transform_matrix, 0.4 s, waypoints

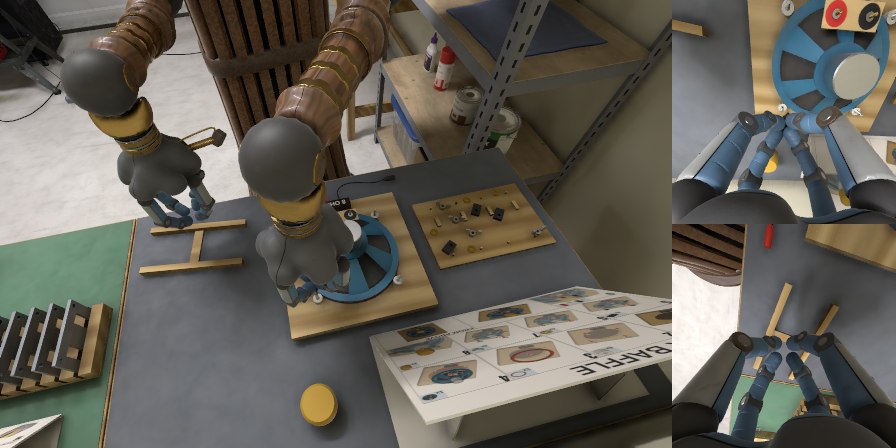R 382 -314 102, 0 0 -100, 76 -64 0, 17, tips 0 -18 179, 18 0 179, 0 18 178, -18 0 179. L 626 -138 114, -1 2 -100, -62 79 2, 13, tips 0 17 176, 11 0 177, 0 -15 176, -12 0 177. Base. Camera 860 -174 621, -53 18 -83, 39 92 -4
right matrix: 0.645 0.765 0.002 0.382 0.765 -0.645 0.000 -0.314 0.002 0.001 -1.000 0.102; gripper: 0.017; thumb: 0.000 -0.018 0.179; index: 0.018 0.000 0.179; middle: 0.000 0.018 0.178; ring: -0.018 0.000 0.179
left matrix: -0.785 -0.619 -0.006 0.626 -0.619 0.785 0.015 -0.138 -0.005 0.016 -1.000 0.114; gripper: 0.013; thumb: 0.000 0.017 0.176; index: 0.011 0.000 0.177; middle: 0.000 -0.015 0.176; ring: -0.012 0.000 0.177
base: 0.000 0.000 0.000

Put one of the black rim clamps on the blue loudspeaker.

right matrix: 0.642 0.767 -0.003 0.382 0.767 -0.642 -0.004 -0.312 -0.005 0.001 -1.000 0.103; middle: 0.000 0.018 0.179
left matrix: -0.784 -0.621 -0.002 0.625 -0.621 0.784 0.005 -0.138 -0.002 0.005 -1.000 0.105; gripper: 0.000; thumb: 0.000 0.011 0.173; index: -0.001 0.000 0.169; middle: 0.000 -0.005 0.170; ring: 0.000 0.000 0.169
